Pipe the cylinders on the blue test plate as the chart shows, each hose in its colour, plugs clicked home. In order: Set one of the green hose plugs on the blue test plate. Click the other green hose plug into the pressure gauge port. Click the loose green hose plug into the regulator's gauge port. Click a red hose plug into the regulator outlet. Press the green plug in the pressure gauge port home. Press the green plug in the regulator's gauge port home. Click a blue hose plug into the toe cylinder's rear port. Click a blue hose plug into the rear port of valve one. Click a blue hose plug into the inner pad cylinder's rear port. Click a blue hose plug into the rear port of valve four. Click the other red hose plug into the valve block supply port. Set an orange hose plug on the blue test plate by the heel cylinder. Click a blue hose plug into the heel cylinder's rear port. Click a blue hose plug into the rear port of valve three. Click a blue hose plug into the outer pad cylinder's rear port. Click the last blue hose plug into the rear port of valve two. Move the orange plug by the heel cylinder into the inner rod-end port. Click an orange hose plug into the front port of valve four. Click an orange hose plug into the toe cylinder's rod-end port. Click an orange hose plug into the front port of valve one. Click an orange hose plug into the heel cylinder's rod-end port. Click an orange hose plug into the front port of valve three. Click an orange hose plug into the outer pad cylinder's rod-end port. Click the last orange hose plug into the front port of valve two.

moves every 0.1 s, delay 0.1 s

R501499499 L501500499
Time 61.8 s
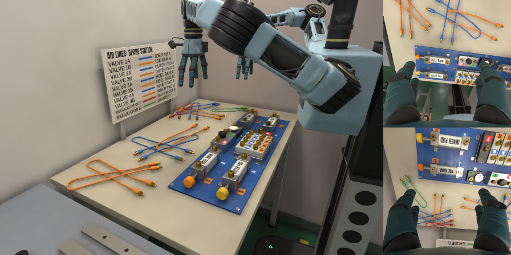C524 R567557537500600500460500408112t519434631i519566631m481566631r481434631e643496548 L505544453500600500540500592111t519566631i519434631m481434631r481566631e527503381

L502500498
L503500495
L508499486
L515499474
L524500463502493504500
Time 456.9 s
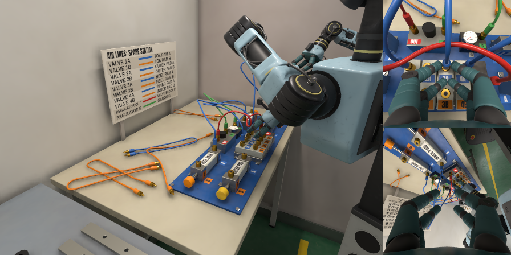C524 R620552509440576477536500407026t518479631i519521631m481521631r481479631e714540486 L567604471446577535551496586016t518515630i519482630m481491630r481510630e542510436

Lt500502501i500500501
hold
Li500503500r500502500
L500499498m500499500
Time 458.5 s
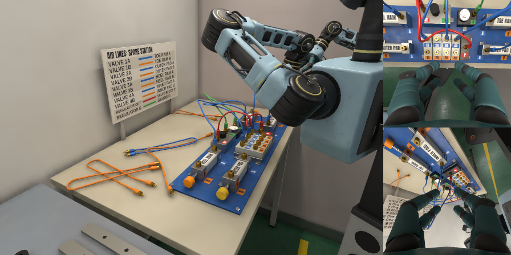C524 R620552509440576477536500407026t518479631i519521631m481521631r481479631e714540486 L582567461486599510550498587026t519521631i519479631m481479631r481521631e522506422

L497454500488501482500
L498471499493501489500
L499485499
hold
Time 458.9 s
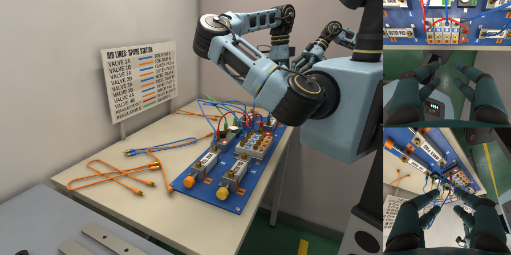C524 R620553509440576477536500407026t518479631i519521631m481521631r481479631e714540486 L582550462510599495551500586026t519521631i519479631m481479631r481521631e517509418

hold
hold
hold
B502501504
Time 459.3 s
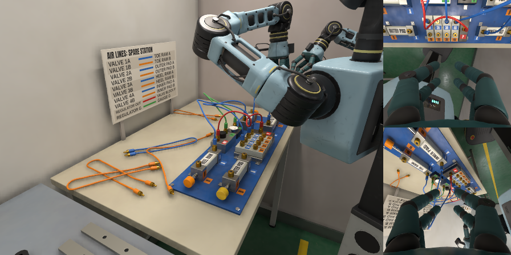C524 R620552509440576477536500407026t518479631i519521631m481521631r481479631e714540486 L582549462512599493551500586026t519521631i519479631m481479631r481521631e517509418

B508504518
B517508537
B523512552
B526514558
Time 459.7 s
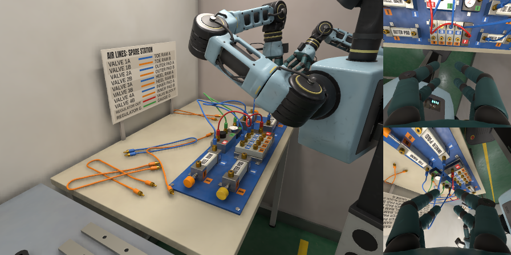C524 R609552511441576472543500410026t518479631i519521631m481521631r481479631e706540493 L574548461512599495544500590026t519521631i519479631m481479631r481521631e512509415

B525513556
B521510545
B513506529
hold
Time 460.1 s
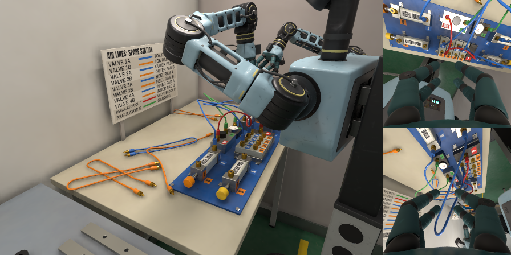C524 R579553513447577464556499417026t518479631i519521631m481521631r481479631e679540511 L553549459514599496530499595026t519521631i519479631m481479631r481521631e500509403

hold
hold
hold
hold
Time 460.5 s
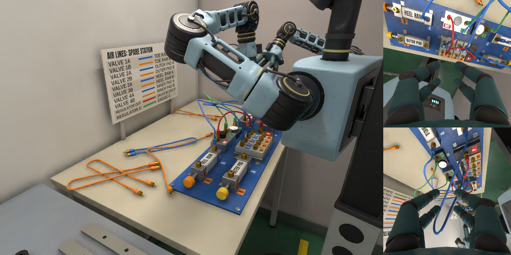C524 R580552513447576463557500418026t518479631i519521631m481521631r481479631e676540513 L554548458513599496529500596026t519521631i519479631m481479631r481521631e499509401

hold
hold
hold
hold
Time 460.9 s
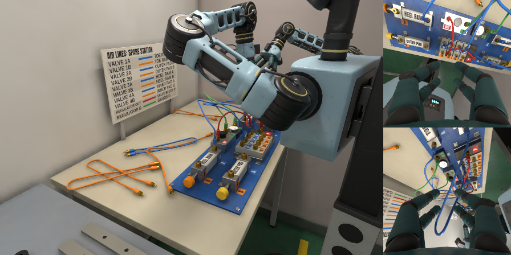C524 R579553513447576463557500418026t518479631i519521631m481521631r481479631e676540513 L553549458513599496529500596026t519521631i519479631m481479631r481521631e499509401

hold
hold
L493500499500502501500
L486500499500504502500
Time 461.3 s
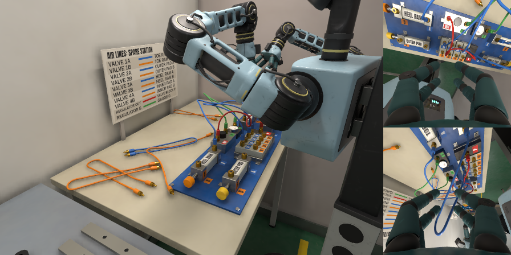C524 R579553513447576463557500418026t518479631i519521631m481521631r481479631e676540513 L553549458513599496530500596026t519521631i519479631m481479631r481521631e499509401

L471500499500509503500
L457500500500515505500
L441500501499521507500
L431501501497527509500e494500487
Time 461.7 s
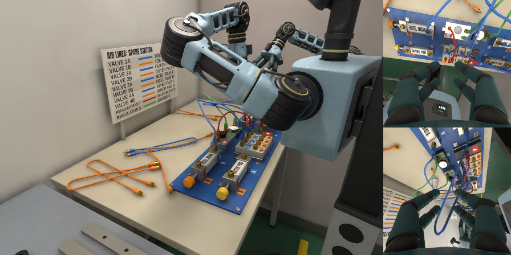C524 R579552513447576463557500418026t518479631i519521631m481521631r481479631e676540513 L543549459509599495540501591026t519521631i519479631m481479631r481521631e497511400

L426501501496531510500e499490485
L426500501495533511500e505481485
L426500501494534511500e508480489
L426499501492535511500e509483494
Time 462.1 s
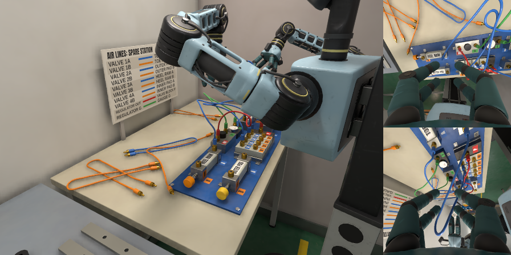C524 R579553513447576463557500418026t518479631i519521631m481521631r481479631e676540513 L519549460497599489568510572026t519521631i519479631m481479631r481521631e496510395

L426499501491536510500e508487499
L427498502489537510500e509488504
L428498503488537510500e507493508
L428497503486537510500e505499512
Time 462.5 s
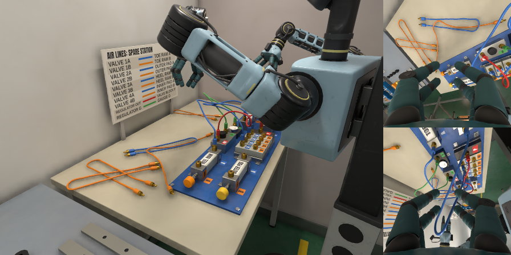C524 R579552513447576463557500418026t518479631i519521631m481521631r481479631e676540513 L494549461481597483589524538026t519521631i519479631m481479631r481521631e499505394

L429497504485537509500
L429497505483536509500
L429500506482535508500
L431505506480534508500
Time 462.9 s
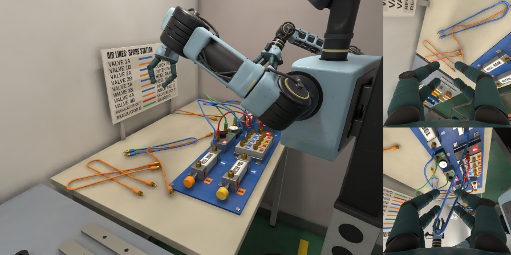C524 R579552513447576463557500418026t518479631i519521631m481521631r481479631e676540513 L471549463465591478594534494026t519521631i519479631m481479631r481521631e500506398

L435516506479534507500
L441528506478533507500
L452542506477532507500
L465554506476530506500
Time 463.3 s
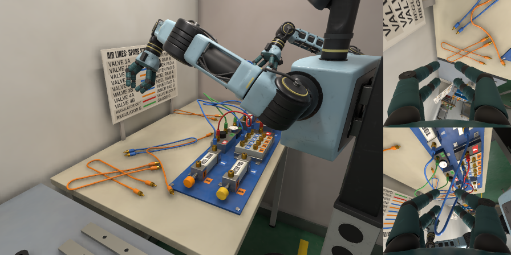C524 R579553513447576463557500418026t518479631i519521631m481521631r481479631e676540513 L449555465450582473581533452026t519521631i519479631m481479631r481521631e500512406

L478563506476528505500
L488569505476527504500
L494573505476525504500e498539514
L497575504477523503500e500544517
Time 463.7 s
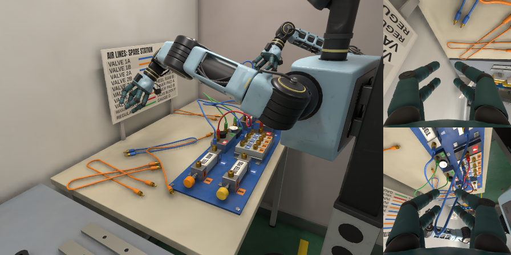C524 R579552513447576463557500418026t518479631i519521631m481521631r481479631e676540513 L441575467437571469560519423026t519521631i519479631m481479631r481521631e499522411

L498572504481518502500e504546518
L499565503485513501500e508543516
L500550502491508501500e507537512
L501534500e503528507
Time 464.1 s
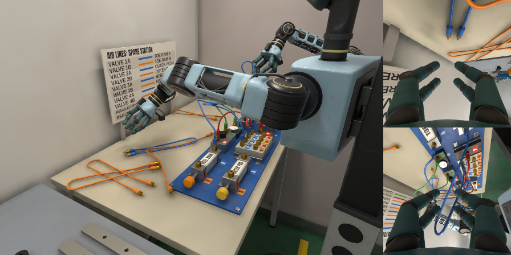C524 R579552513447576463557500418026t518479631i519521631m481521631r481479631e676540513 L440597469430563467544502410026t519521631i519479631m481479631r481521631e500536417

L501519499e502517502
Le500509501
hold
hold
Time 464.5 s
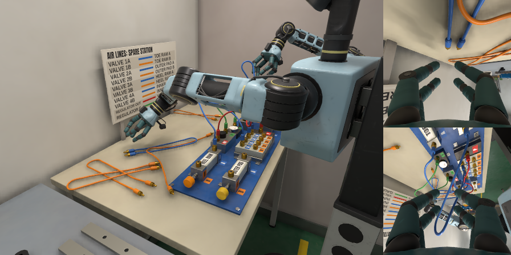C524 R579552513447576463557500418026t518479631i519521631m481521631r481479631e676540513 L440604469429562467542500409026t519521631i519479631m481479631r481521631e501542418

L500500498
hold
L500500498
Lt500499500
L499502498t500494498i500508498m500508498r500492498
L498506497500501500500t500498500i500503500m500502500r500497500
L496513496t500492498i500511497m500511497r500490497
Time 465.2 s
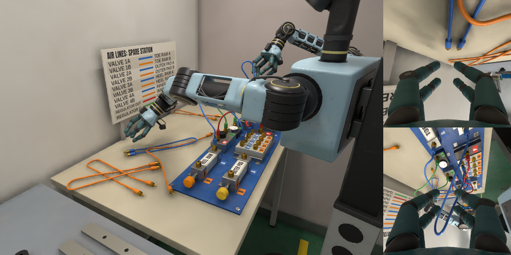C524 R579552513447576463557500418026t518479631i519521631m481521631r481479631e676541513 L440605469429562467542500409020t519518631i519482631m481482630r481518630e501543418

L494519495500502500500t500501501i500499501m500499501r500501501
L493524495501502500500m500498501r500502501
L494527495501502500500
L496524496
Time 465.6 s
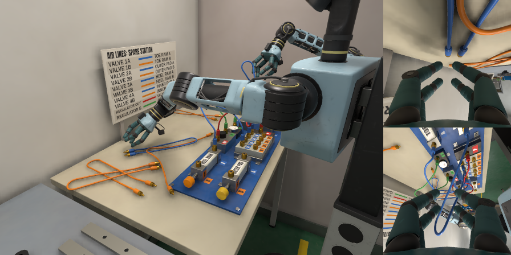C524 R579552513447576463557500418026t518479631i519521631m481521631r481479631e676541513 L438611468428562468540500408017t519517631i519483631m481483631r481517631e501546418

L498519497500501500500
L499512498
L500507498
hold
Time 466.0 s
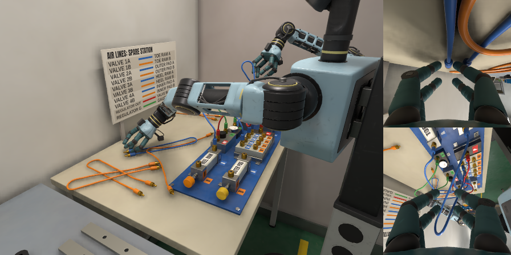C524 R579552513447576463557500418026t518479631i519521631m481521631r481479631e676541513 L437617467428562469539500408020t519518631i519482631m481482631r481518631e502551419

L501502498
hold
Li500499500
hold
hold
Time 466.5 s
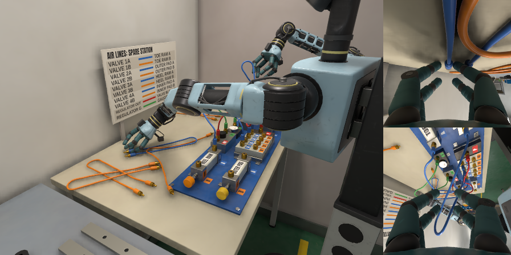C524 R579552513447576463557500418026t518479631i519521631m481521631r481479631e676541513 L437618467427562469539500408020t518518631i519482631m481482631r481518631e502552419

L501503497t500495500i500505500m500505500r500495500
L502504496
L502504495t500494500m500505500
Lt500494500i500506500m500505500r500495500
L500505496t500494500i500507499m500505500r500495500
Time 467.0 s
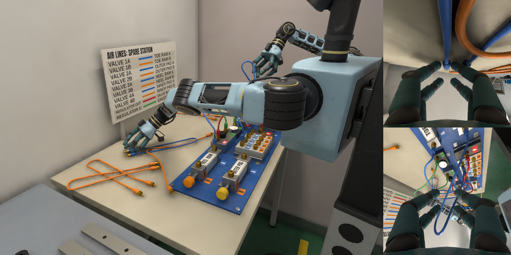C524 R579552513447576463557500418026t518479631i519521631m481521631r481479631e676541513 L437618467427561470539501408015t518513631i519482632m481486631r481514631e502551419

Lt500494500i500508499m500505500r500495500
Lt500499500i500504499m500505500r500495500
Lm500505500r500495500
Lt500498499m500503500r500497500
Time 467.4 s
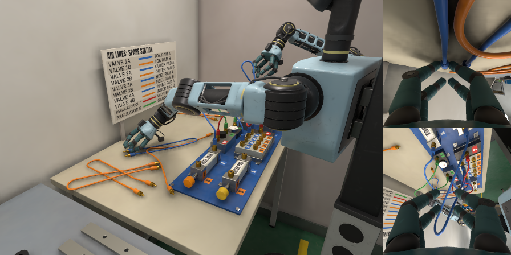C524 R580552513447576463557500418026t518479631i519521631m481521631r481479631e676541513 L437618467427561470539501408011t518509632i519481632m481491631r481509631e502551419

L500504497t500485493i500524490m500518490r500483490
L500502497t500473484i500540476m500533475r500467475
L500497497t501467476i500550461m500541460r500459461
L502483497t501470478i500550460m500540462r500460463
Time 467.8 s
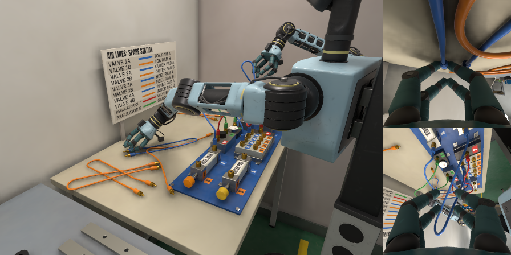C524 R579553513447576463557500418026t518479631i519521631m481521631r481479631e676541513 L437618467427562470539501408008t518506630i519482632m481495630r481505630e502551419

L504464499
L511439504t500476484i500545468m500535471r500465471
L518421509t499477486i500544470m500534473r500467473
L524411513t499474483i500547465m500537468r500463468
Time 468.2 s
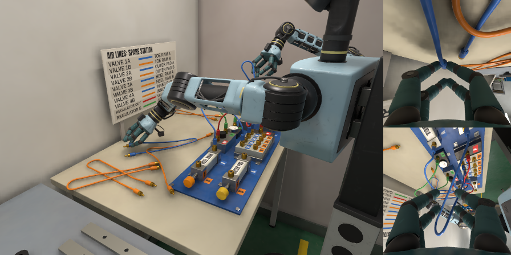C524 R579552513447576463557500418026t518479631i519521631m481521631r481479631e676541513 L438609467428562470539500408007t519505629i519482632m481496630r481505630e499544416

L527409515501499500500t500472480i500550460m500540463r500461463
L528411514509496502500
L528413512519493503500
L528416509529490504500
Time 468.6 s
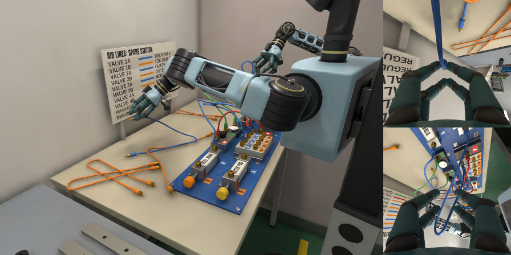C524 R579553513447576463557500418026t518479631i519521631m481521631r481479631e676541513 L446580473427562471539503408006t518505629i519482632m481496630r481505630e500528415

L527419507534488503500
L524423504538486502500
L522425503539484500500
L519427501541483499500
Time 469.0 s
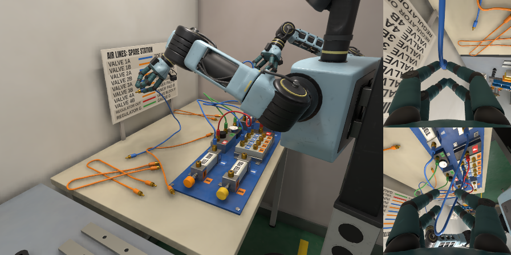C524 R579552513447576463557500418026t518479631i519521631m481521631r481479631e676541513 L455553476427567485549535420006t518505629i519482632m481496630r481505630e500514407

L516428499542483497500
L513430497542482495500
L511431495542482492500
L509432495541482490500
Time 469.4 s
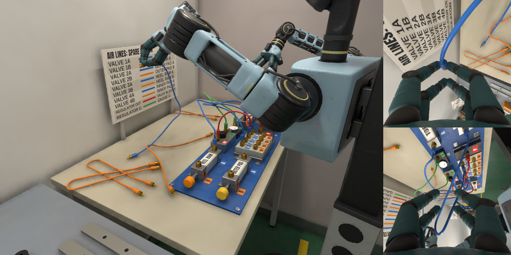C524 R579552513447576463557500418026t518479631i519521631m481521631r481479631e676541513 L461530477430572504563564455006t518505629i519482632m481496630r481505630e501506399

L508433495540482488500
L507433495539482487500t500472481i500550459
L507432494539482485500
L503432489538482483500
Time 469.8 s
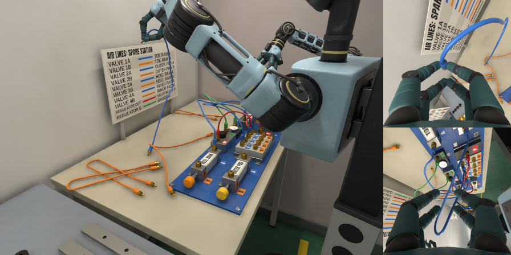C524 R579552513447576463557500418026t518479631i519521631m481521631r481479631e676541513 L464508477437574524576565501006t518505630i519482632m481496630r481505630e503501394

L497436481536483482500
L486453468533484481500
L475474457530485481500
L470495452525488483500t501474483i500548462m500538466r500463467
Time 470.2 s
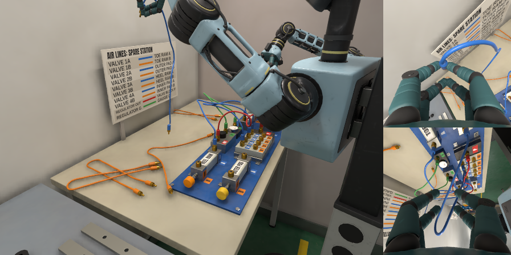C524 R579553513447576463557500418026t518479631i519521631m481521631r481479631e676541513 L464487472445572543583540539006t518505630i519482632m481496630r481505630e505497391

L470509454521490485500i500549461m500538465r500462466
L474516461516492488500t500472481i500550458m500539462r500461463
L479516469512494490500
L485513476508496492500
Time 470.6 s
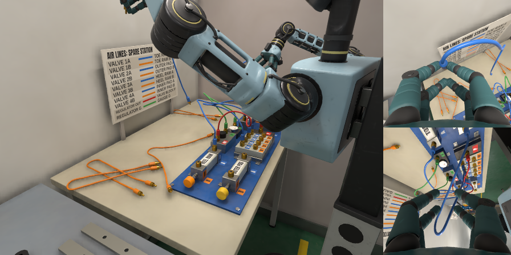C524 R579552513447576463557500418026t518479631i519521631m481521631r481479631e676541513 L454487458451568555581512557007t518505630i519482632m481496630r481505630e497503376

L490510482506497494500t501477485i500546466m500535470r500465471
L493507488t501482490i500540475m500529479r500471479
L495504492502499498500t501487494i500532482m500522486r500479486
Lt500488495i500531484m500520488r500480488
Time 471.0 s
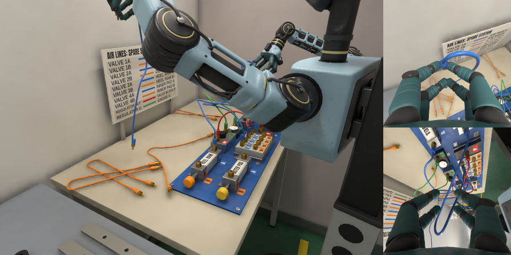C524 R579552513447576463557500418026t518479631i519521631m481521631r481479631e676541513 L450491452454567558579501561007t518506630i519482632m481495630r481505630e494508369

L500500497i500530484
hold
Lt501485493i500528486
hold
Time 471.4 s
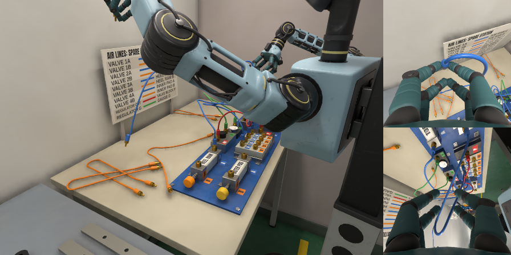C524 R579552513447576463557500418026t518479631i519521631m481521631r481479631e676541513 L449492451455567559579500561008t518508632i519484631m481495630r481505630e493509368

Lt501484492
Lt500482491i500529485m500523486r500478486
Lt500483492i500527487m500520488r500480488
Lt500482491i500529485m500523486r500478486
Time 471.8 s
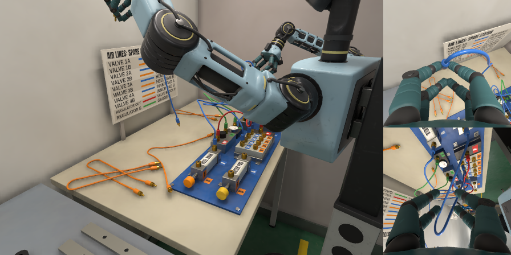C524 R579552513447576463557500418026t518479631i519521631m481521631r481479631e676541513 L449492451454567559579500561008t518508632i519484631m481495630r481505630e493509368

Lt501483492i500527487m500520488r500480488
hold
hold
Lt500483491i500528486m500521487r500479487 B494498500
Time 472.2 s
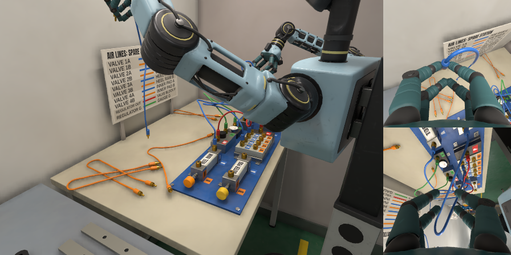C524 R579552513447576463557500418026t518479631i519521631m481521631r481479631e676541513 L449492451454567559579500561008t518508632i519484631m481495630r481505630e493509368

Li500527487r500480488 B481495499
B468491499
Lm500520488 B463490499
B468491499
